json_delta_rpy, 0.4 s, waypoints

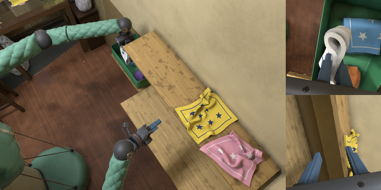R 802 -331 1123, 94 14 -31, 31 4 95, 50. L 967 264 963, -9 0 -100, 100 0 -9, 10. Base. Camera 595 -554 2079, 23 37 -90, 83 -55 -2

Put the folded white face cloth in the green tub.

{"right": {"position": {"x": -0.5, "y": 0.0, "z": 0.2}}, "left": {"position": {"x": 4.5, "y": -6.0, "z": -79.1}, "rotation": {"roll": 0.1, "pitch": 6.4, "yaw": 0.1}, "grip": 0.05}}
